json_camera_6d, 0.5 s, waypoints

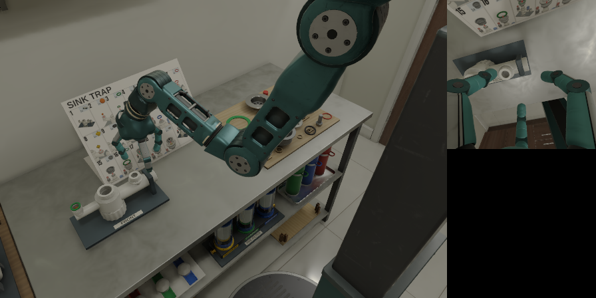R -226 22 884, 1 74 67, 100 6 -8, 84, tips 0 -56 152, 41 23 152, -42 24 153. Base. Camera 783, -2 -73 -68
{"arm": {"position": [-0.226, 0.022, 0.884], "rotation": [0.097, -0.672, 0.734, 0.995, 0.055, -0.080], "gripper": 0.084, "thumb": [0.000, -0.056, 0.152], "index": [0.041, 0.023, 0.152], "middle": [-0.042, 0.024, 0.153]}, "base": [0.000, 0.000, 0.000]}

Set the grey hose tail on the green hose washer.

{"arm": {"position": [-0.119, -0.035, 0.926], "rotation": [0.352, -0.639, 0.684, 0.936, 0.222, -0.273], "gripper": 0.044, "thumb": [0.000, -0.036, 0.152], "index": [0.022, 0.012, 0.152], "middle": [-0.022, 0.013, 0.153]}, "base": [0.000, 0.000, 0.000]}
